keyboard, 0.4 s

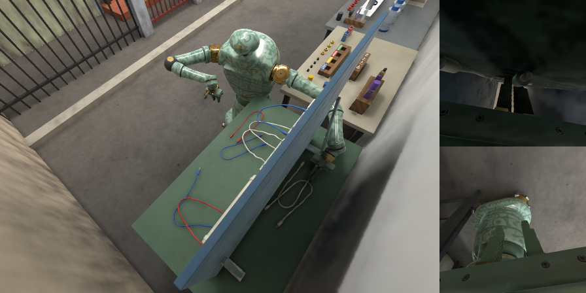R -89 1125 1068, 9 98 15, -85 0 53, 30. L 419 1044 412, -60 52 -62, 71 -1 -70, 5. Base. Camera 1859, -5 86 51, 100 6 0

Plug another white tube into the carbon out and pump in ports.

L> d15 r16 w9 i2 e4 l2 x5
